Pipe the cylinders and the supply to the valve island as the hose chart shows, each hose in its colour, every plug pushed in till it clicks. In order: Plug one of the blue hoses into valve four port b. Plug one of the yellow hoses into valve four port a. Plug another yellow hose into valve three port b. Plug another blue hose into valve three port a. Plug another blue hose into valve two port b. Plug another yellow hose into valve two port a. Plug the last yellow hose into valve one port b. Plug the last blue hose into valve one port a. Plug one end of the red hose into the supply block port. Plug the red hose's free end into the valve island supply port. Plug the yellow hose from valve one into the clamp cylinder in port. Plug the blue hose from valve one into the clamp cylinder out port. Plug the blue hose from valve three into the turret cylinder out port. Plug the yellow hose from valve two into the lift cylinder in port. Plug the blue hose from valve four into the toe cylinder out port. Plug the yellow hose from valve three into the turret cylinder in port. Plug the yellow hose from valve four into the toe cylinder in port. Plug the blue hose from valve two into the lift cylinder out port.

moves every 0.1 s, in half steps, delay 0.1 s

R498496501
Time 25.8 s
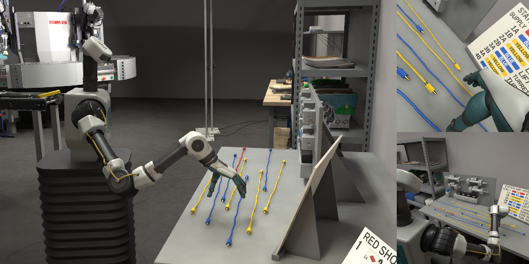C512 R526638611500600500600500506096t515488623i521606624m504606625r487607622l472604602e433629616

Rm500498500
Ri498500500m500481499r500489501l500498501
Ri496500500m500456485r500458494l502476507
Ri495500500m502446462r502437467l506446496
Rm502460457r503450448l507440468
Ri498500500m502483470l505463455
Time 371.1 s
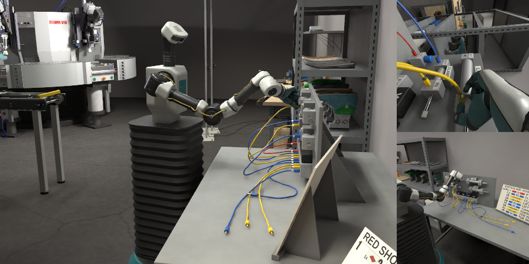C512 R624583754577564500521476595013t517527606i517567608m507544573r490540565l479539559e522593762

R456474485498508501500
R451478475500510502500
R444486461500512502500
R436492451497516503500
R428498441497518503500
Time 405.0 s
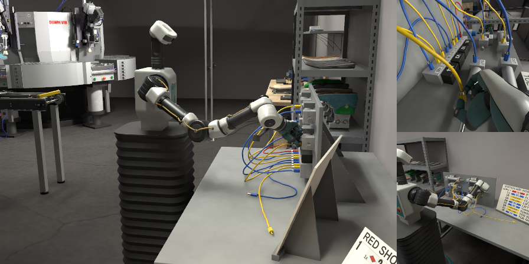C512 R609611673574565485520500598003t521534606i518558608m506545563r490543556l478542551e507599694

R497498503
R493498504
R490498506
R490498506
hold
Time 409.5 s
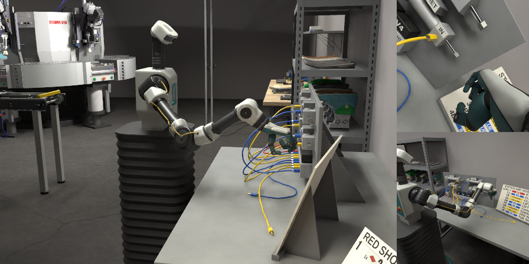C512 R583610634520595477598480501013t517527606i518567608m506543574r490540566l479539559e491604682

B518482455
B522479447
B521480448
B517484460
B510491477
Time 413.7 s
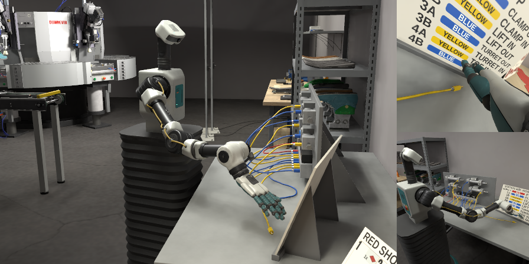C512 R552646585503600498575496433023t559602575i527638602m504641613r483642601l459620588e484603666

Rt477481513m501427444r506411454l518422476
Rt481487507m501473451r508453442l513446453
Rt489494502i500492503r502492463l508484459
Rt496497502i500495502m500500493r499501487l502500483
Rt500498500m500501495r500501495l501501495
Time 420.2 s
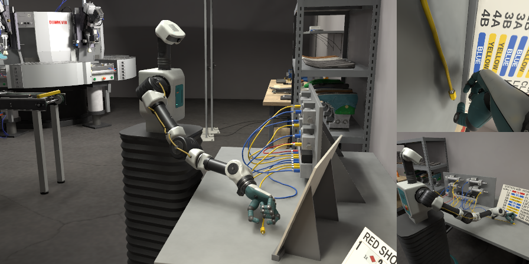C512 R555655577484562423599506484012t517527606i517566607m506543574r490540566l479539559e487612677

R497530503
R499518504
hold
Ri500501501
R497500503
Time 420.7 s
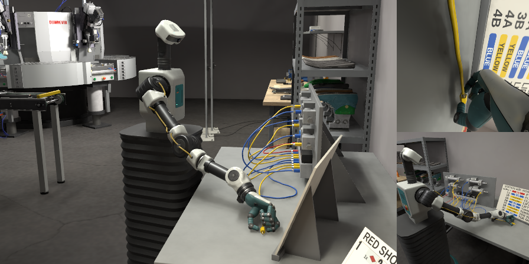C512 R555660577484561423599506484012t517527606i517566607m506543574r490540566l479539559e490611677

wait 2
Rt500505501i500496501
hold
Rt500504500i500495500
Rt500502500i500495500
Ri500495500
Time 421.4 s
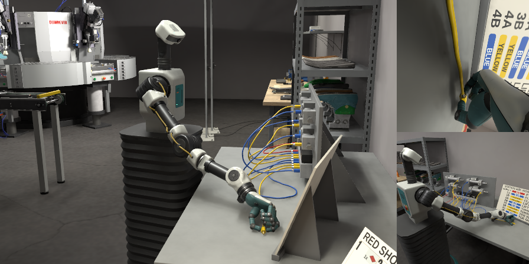C512 R555660577484561423599505485006t517532607i518562608m506543574r490540566l479539559e490610677

Rt500498500i500497500
Rt501505496i501494496m500500499r500500499l500500499
Rt502514492i503487492m500500497r500500497l500500497
Rt503520488i504482488
Rt502518490i503483490m500500497r500500497l501501497
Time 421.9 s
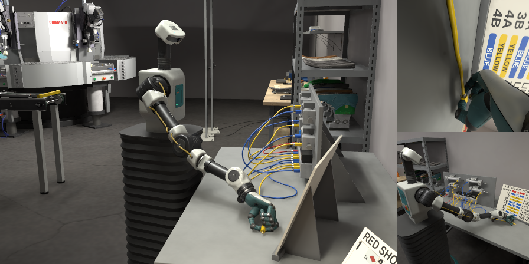C512 R555660577484561423599505485003t518534605i519559607m506543572r490540563l479539557e490610677

Rt502520489i503481489m500500497r500500497
Rm500500497l501501498
Rm500500497r500500497l500500498
Rt502520487m500500497l500500498
Rm500500497r500501497l500500498
hold
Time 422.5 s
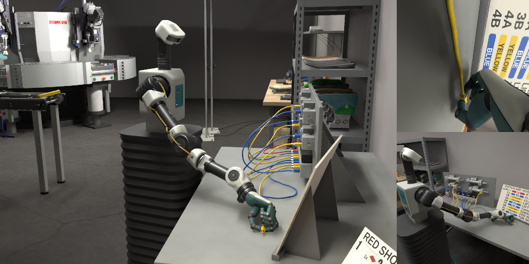C512 R555660577484561423599506485002t518534606i519559607m506543567r490540559l479540554e490610677

Rm500501497l500501498
R495498503r499501498
R495492503
R495482503
R497472503t501518488i504482488m500501499r500502499
R500464508500498500500t500514492i503486492l500501499
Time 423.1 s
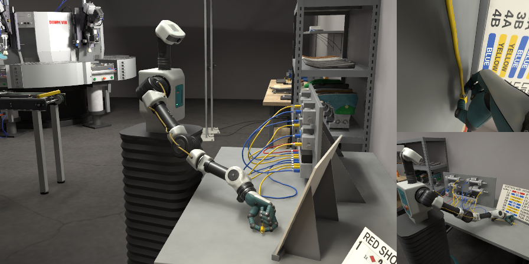C512 R555659577484562423599506484003t519534607i519559608m506544563r490542556l478541551e489611677

R502458517500494500500t499510494i502490495m500501499r500501499
R506454526500488500500t499509494i502491495
R508452535500486500500
R511450546500482500500t500509495
R514446559502478500500
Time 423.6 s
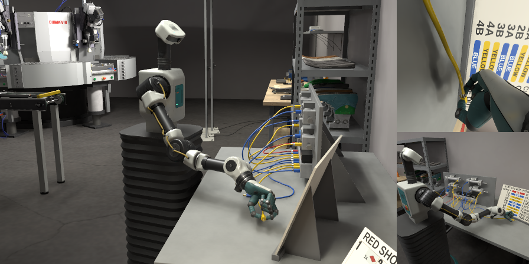C512 R556650582490562422599506492004t518534606i519559608m506546562r490543555l478542550e483616678

R517440570502474499500t501511494i502489494m500499501l500500501
R521436580502468499500t501513493i502487493r500500501
R524434583502464499500t501515491i502485491
R524436583504462501500t501517490i503484490
R525438581504460501500t502519488i503482488
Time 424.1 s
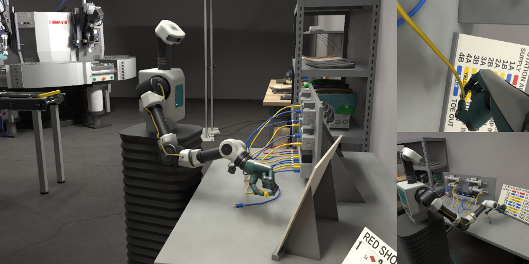C512 R562635600510562423598505517003t518534606i519558608m506545563r490543556l478542551e475622680

R523442580504460499500t502520488i502481487
R523444580504460499500t503521487i503480487
R524444576504462499500
R526444577502462499500
R526446577502462499500
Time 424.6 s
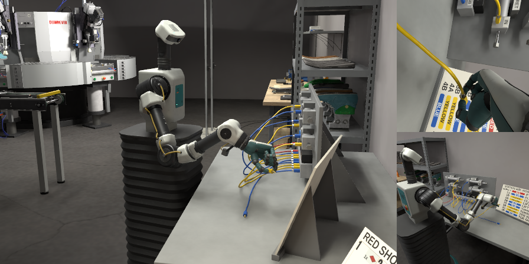C512 R570619623539564434584504553003t517534607i519558608m506545563r490543556l478542551e475621679

R527446579504460499500
R529444580504460499500
R529446580504460501500
R531444582504460499500
R533444583504462499500
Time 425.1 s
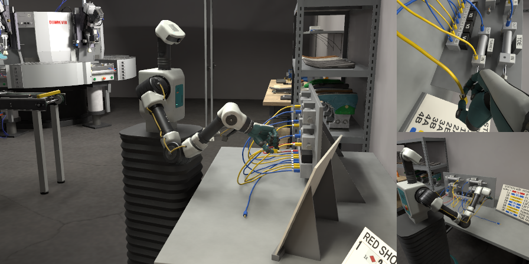C512 R577607642558565450563503577003t517534607i519558608m506545563r490543556l478542551e481618680

R536444587502462499500
R538444588502464500500
R539444588502466500500
R543448583504470501500
R544452577502474499500
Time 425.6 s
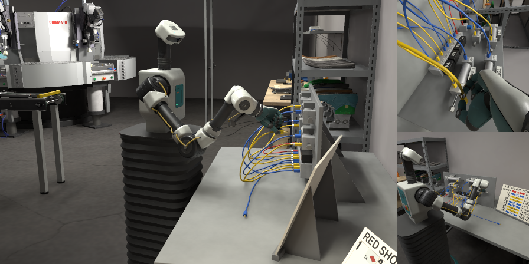C512 R588592667571565475532501595003t517534607i519558608m506545563r490543556l478542551e501609687

R547462566502480499500t504520488i504481487r500500499
R550474548t503516491i503485490m500501499r500501499l501500499
R540484529t503511494i502489493
R519490515500500500500i502490494
hold
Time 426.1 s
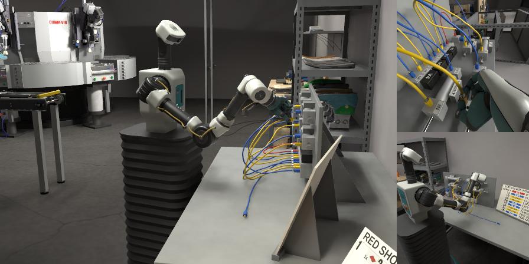C512 R600586679574566485521500598003t518534607i518558608m506546562r490544555l478542550e511603695

R498496501
hold
Rt500511495m500499501r500499500
hold
hold
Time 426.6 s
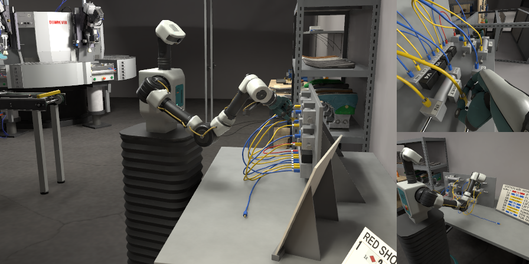C512 R600586680574566485521500598003t518533607i518558608m506545562r490543555l478542550e511602695

hold
hold
R512498501
R525500498498500501500
R525500498
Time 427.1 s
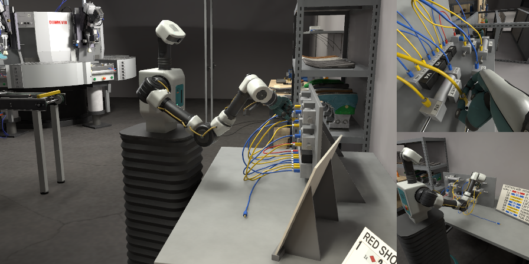C512 R602586679574566485521500598003t518533607i518558608m506545563r490543555l478542550e513600696

R516498500
R510496501
R508494500
R508496500500500498500t501513493i502488493l500500501
Rt501515492i503486492
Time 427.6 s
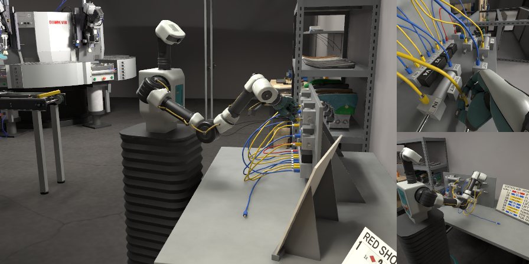C512 R605586679574566484521501598003t518533607i518558608m506545563r490543555l478542550e514598696

R501498502t501511494i502490494
Rt501513493i503488493
Rt501515492i503486491
Rt501517491i501485490
Rt501519489i499484488
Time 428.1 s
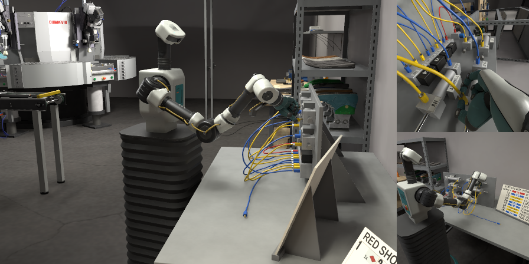C512 R606586678574566484521500598002t519533607i523557608m506545563r490543555l478542551e514598696

Rt503521488i502482487
Ri503481486
R501490502t503518490i503484489
R501484502t502516491i502486491
R502484500t501514493i502488493
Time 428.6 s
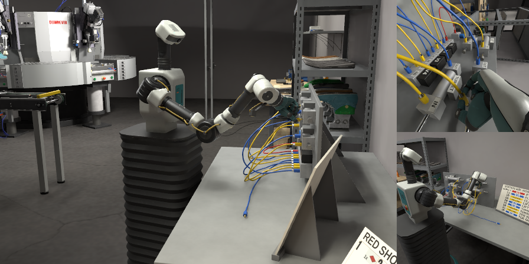C512 R606586679574566485520500598003t518533607i519557608m506545563r490543555l478542551e514598696

Rt500513493i501489493
Rt500511494
R501494502t500511495i502490494
Rt500510495
hold
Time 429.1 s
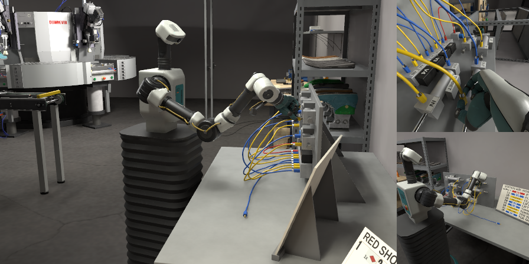C512 R606585679574566485520500598003t519533607i518558608m506545563r490543555l478542551e515597696

Ri502491495
Rt500511495
R504494501t500517491i503485491m500500501r500500501l501499501
R508494500t501522487i504481486l501499500
R510494501i504480486
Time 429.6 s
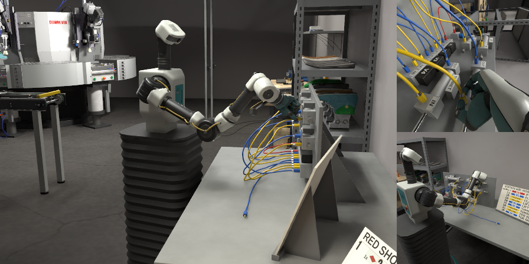C512 R607585678574566485520500598003t519534607i519558608m506545563r490543556l478542551e515596695

R515496500m500500499
R516496500r499500499
R521496499
R523496498
R523498500
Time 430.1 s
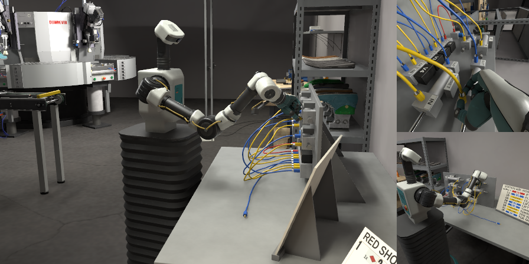C512 R609585678574566485520500598003t520533607i519558608m506545563r490543556l478541551e516595696

R521498499
R516498500
R515498500
hold
hold
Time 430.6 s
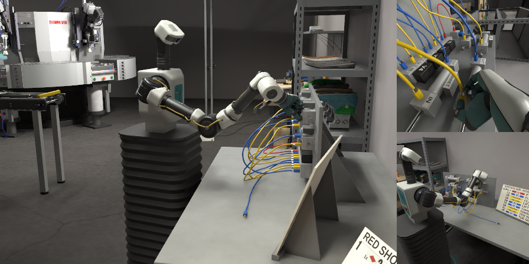C512 R610584678574565485520500598003t520533607i519558608m506545563r489542556l478541551e517593696

R505498503
R499498504
R495498505t500522486r500501500l500501500
R490498506
hold
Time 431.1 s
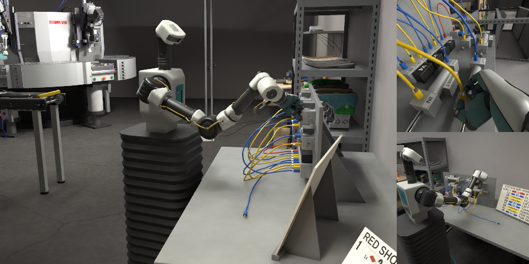C512 R610584678574565485520500598003t520533607i518558608m506545563r490543556l478542551e517594696

hold
hold
R497498505t500512494i502489494
R501498504t501500500i500499500
Rt501498500i500502500
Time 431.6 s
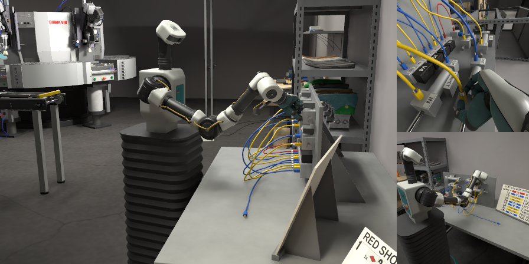C512 R610585678574566485520500598003t519533607i518558609m506545563r490543556l478542551e516594696

R501498504t500495500i499504500
Rt499492500i499510499m500499503r500499502l500499501
Rt498492500i499508499m500499507r500500504l501498505
Rt498498499m500499508r500498505l500499503
R497494503t499502499i500501500m500500506r501497506l501498505
